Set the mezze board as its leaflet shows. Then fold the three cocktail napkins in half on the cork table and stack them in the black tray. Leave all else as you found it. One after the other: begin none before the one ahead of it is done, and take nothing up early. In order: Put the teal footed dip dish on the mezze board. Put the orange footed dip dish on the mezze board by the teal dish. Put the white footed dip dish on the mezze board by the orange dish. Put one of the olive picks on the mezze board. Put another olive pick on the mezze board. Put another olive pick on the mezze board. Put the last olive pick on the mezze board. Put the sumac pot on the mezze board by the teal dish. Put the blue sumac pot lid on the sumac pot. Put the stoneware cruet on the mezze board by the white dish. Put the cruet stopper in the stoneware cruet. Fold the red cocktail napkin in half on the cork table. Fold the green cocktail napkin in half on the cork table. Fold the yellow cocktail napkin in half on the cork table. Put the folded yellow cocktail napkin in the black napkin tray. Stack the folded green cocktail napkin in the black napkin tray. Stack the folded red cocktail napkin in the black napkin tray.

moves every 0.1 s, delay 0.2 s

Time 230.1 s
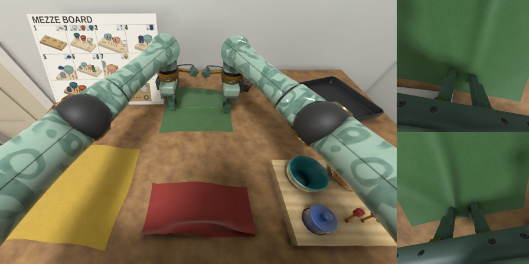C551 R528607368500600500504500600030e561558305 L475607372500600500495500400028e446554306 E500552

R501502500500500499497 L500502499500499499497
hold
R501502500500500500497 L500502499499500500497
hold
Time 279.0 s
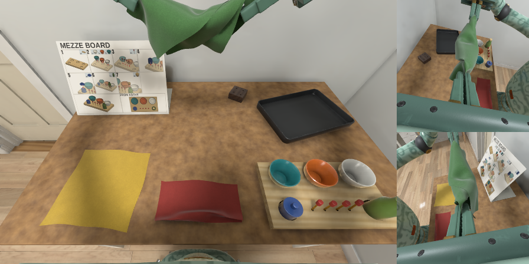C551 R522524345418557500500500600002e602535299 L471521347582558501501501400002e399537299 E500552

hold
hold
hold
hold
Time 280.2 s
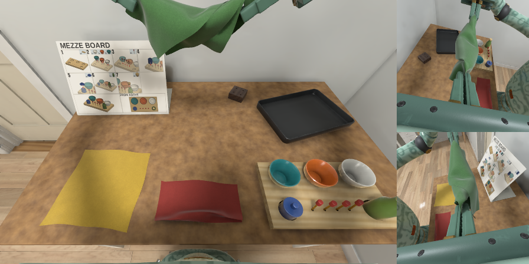C551 R522524345418557500500500600002e602535299 L469521347582558501501500400002e399537299 E500552

R495502499500500499500 L482520499500500499540
R494503499500500499500 L488528498500500499540
R494503500501500498500 L494533498500500499525
R494503500 L497534498
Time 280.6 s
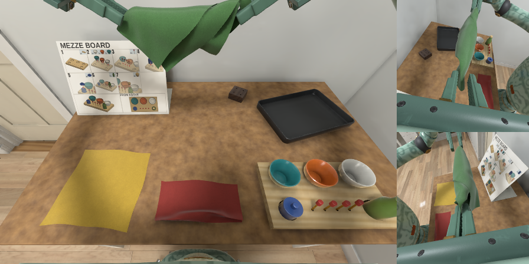C551 R520525345419558499499501600002e601535300 L462528347582557501501500400035e395540296 E500552

R495503499500500499500 L498535498500500499500
R495503499500500498500 L499534497
R494503499 L499534497500500499500
R494503499 L498534498500500499500
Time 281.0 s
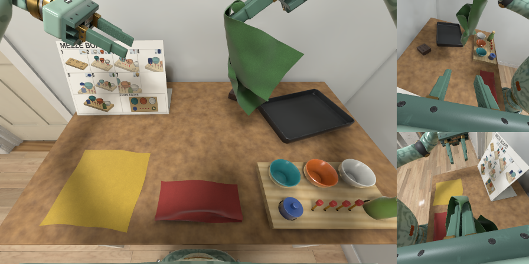C551 R518526345420560499499500600002e600535300 L461542346583556501501500400045e391550292 E500552

R494503499500500499500 L498535498500500499500
R495503499500500498500 L498535498
R495503499 L498534498500500499500
R494503499500500499500 L498533498
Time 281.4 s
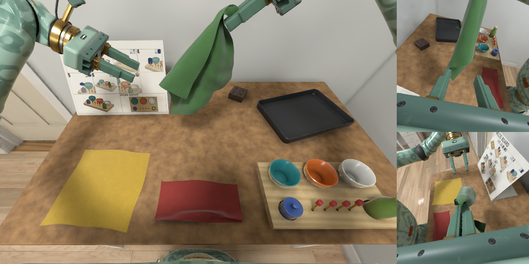C551 R515528345421562499499500600002e598535301 L460557346584555501501500400045e390560287 E500552

R494503499500500499500 L499531498500500499500
R495502499500500499500 L499528498
R497501499500500499500 L499521498
R499501500 L500513498
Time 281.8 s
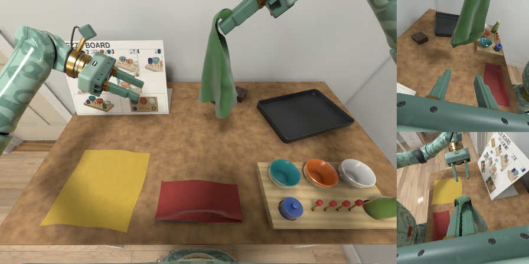C551 R513529345423563499499500600002e597535302 L460571345585553501501500400045e389567282 E500552

L500506499500500500500
R500500499
hold
hold
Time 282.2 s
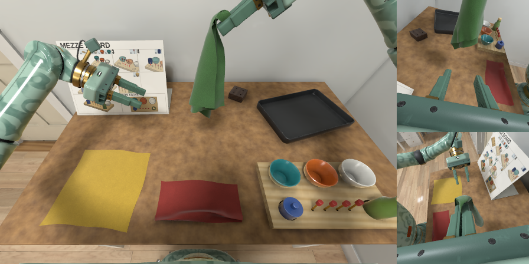C551 R512530345423564499499500600002e596534302 L459576345585553501500500400045e390571280 E500552

hold
hold
hold
hold
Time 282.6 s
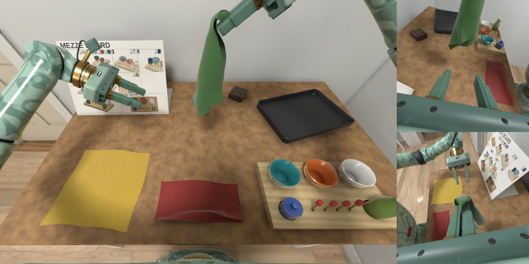C551 R512530345423564499499500600002e596534302 L459576345585553500500500400045e390571280 E500552

hold
hold
hold
hold
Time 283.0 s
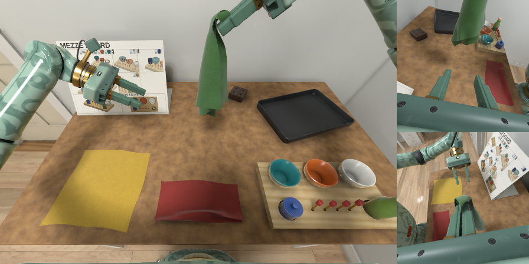C551 R512530345423564499499500600002e596534302 L459576345585553500500500400045e390571281 E500552

hold
hold
hold
hold
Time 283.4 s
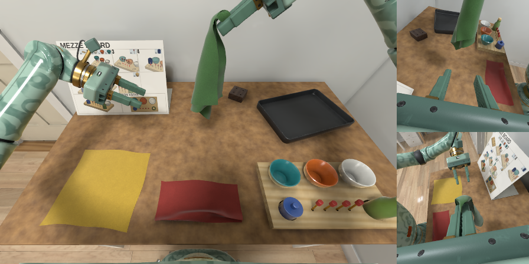C551 R512530345423564499499500600002e596534302 L459576345585553501500500400045e390571281 E500552

hold
hold
hold
hold
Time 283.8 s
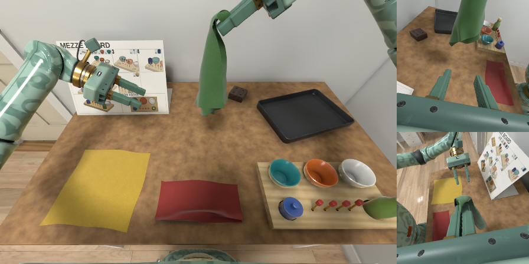C551 R512530345423564499499500600002e596534302 L459576345585553501500500400045e390571281 E500552

hold
hold
hold
hold
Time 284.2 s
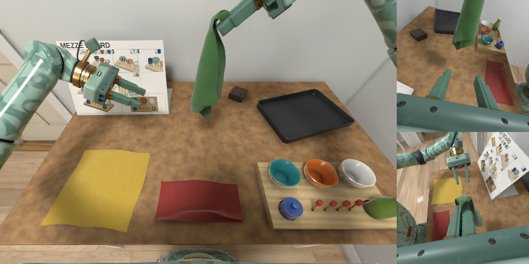C551 R512530345423564499499500600002e596534302 L459576345585553500500500400045e390571280 E500552

hold
hold
hold
hold
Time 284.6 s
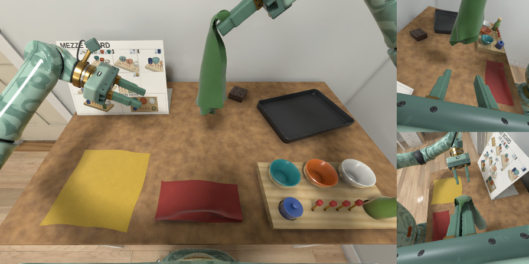C551 R512530345423564499499500600002e596534302 L459576345585553500500500400045e390571281 E500552

hold
hold
hold
hold
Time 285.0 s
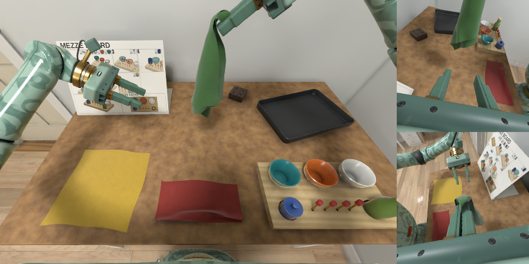C551 R512530345423564499499500600002e596534302 L459576345585553500500500400045e390571281 E500552

hold
hold
hold
hold
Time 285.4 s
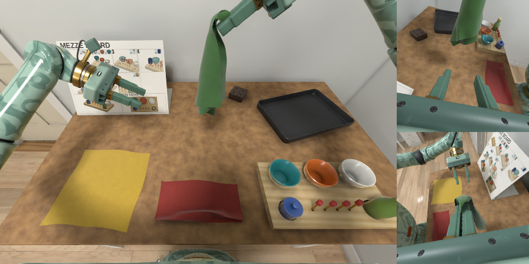C551 R512530345423564499499500600002e596534302 L459576345585553500500500400045e390571281 E500552

hold
hold
hold
hold
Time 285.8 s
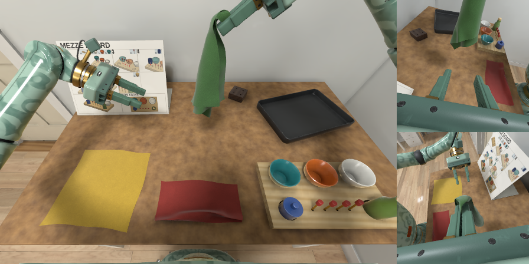C551 R512530345423564499499500600002e596534302 L459576345585553500500500400045e390571281 E500552

hold
hold
hold
hold
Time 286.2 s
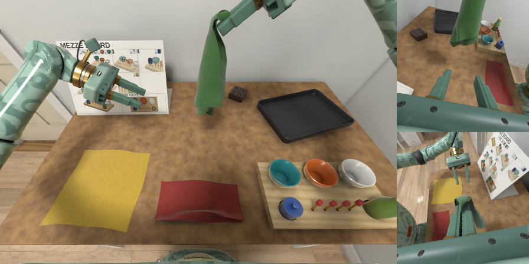C551 R512530345423564499499500600002e596534302 L459576345585553500500500400045e390571281 E500552

hold
hold
hold
hold
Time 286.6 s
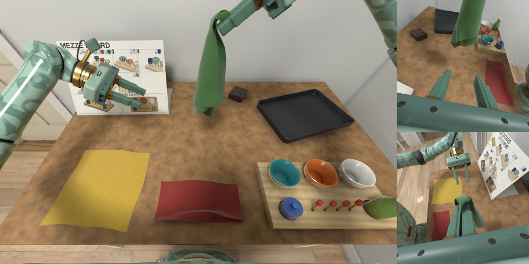C551 R512530345423564499499500600002e596534302 L459576345585553500500500400045e390571281 E500552

hold
hold
hold
hold
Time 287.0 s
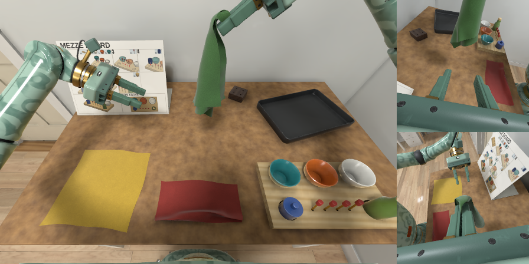C551 R512530345423564499499500600002e596534302 L459576345585553500500500400045e390571281 E500552

hold
hold
hold
hold
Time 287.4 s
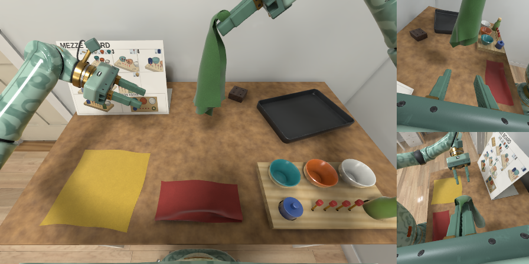C551 R512530345423564499499500600002e596534302 L459576345585553500500500400045e390571281 E500552

hold
hold
hold
hold
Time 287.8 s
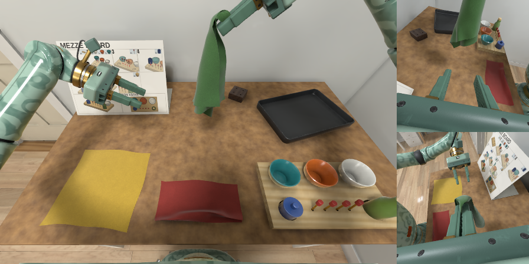C551 R512530345423564499499500600002e596534302 L459576345585553501500500400045e390571281 E500552

hold
hold
hold
hold
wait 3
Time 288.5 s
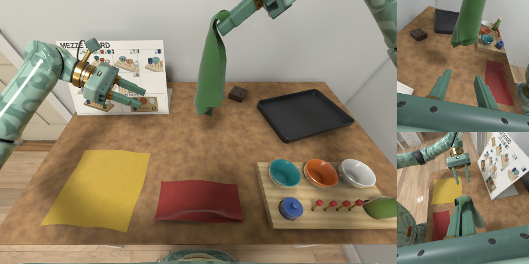C551 R512530345423564499499500600002e596534302 L459576345585553500500500400045e390571281 E500552

hold
hold
hold
hold
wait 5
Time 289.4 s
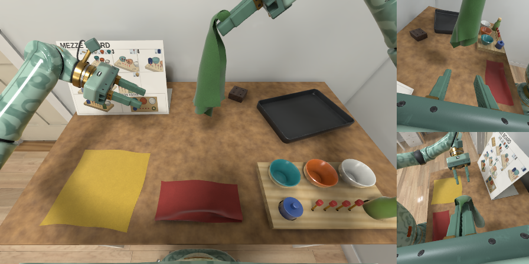C551 R512530345423564499499500600002e596534302 L459576345585553500500500400045e390571281 E500552

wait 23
R500500500500501499500
R500500500500502499500
R499499500500503500500
R499499500500504500500
R500499500500506499500
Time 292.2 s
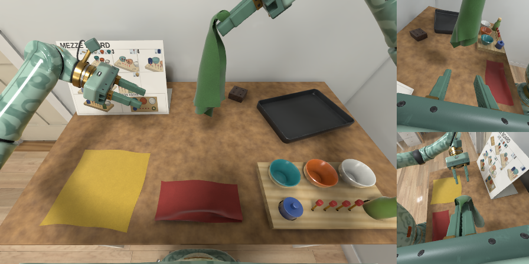C551 R512530345424565500501500600002e596534302 L459576345585553500500500400045e390571280 E500552

R500499500499507499500
R499500500499509499500
R499500500499510498500
R499500501499511498500
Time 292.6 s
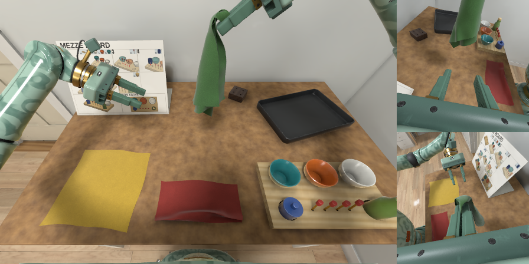C551 R512530346425565506509501600002e598534302 L459576345585553500500500400045e390571281 E500552

R499499501499512498500
R499499501499513498500
R500500501499514498500
R499500500499514498500
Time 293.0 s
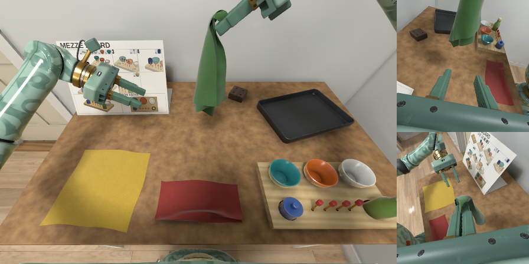C551 R511530346428567517525502597002e599532300 L459576345585553500500500400045e390571281 E500552

R499500500499514498500
R500499501500514498500
R500500501499514498500
R500499501499514498500
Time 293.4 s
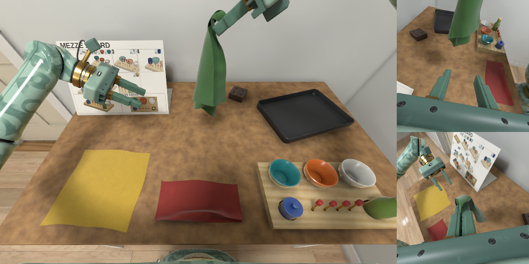C551 R511530347435570530544503590002e601528299 L459576345585553500500500400045e390571281 E500552

R500500500499514497500
R500500500499514497500
R500499500499514498500
R500499501499514498500
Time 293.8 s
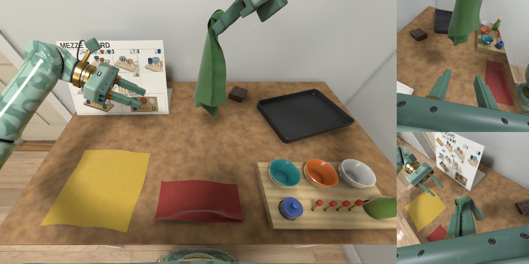C551 R511530347444572541561502579002e600523299 L459576345585553500500500400045e390571280 E500552

R500500501499514498500
R500500501499513497500
R501499500499513497500
R501499500499514498500
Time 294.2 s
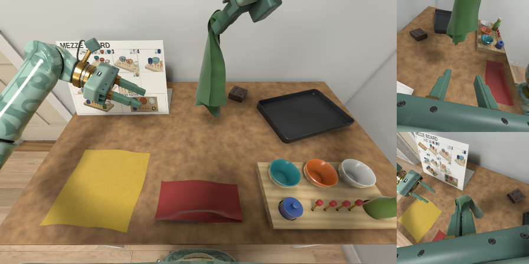C551 R510530348456575550576502565002e598517299 L459576345585553500500500400045e390571281 E500552

R500500500499515499500
R500500501498514499500
R500499501498514500500
R500499501498514500500
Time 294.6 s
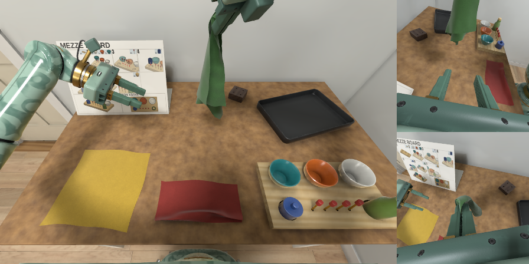C551 R511531348469577556588500548002e594511299 L459576345585553500500500400045e390571281 E500552

R500500500498514500500
R500500500498514500500
R500499501499514500500
R500499501499514499500
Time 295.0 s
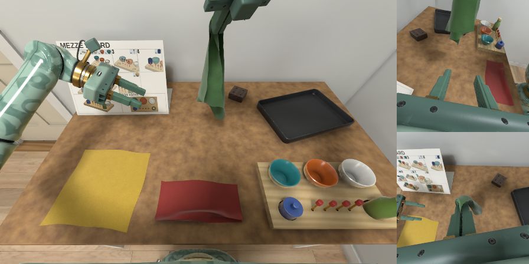C551 R510531349479578559595501532002e589505299 L459576345585553500500500400045e390571281 E500552

R500499500498514500500
R500499500498514500500
R500500501498514500500
R500500501498514500500
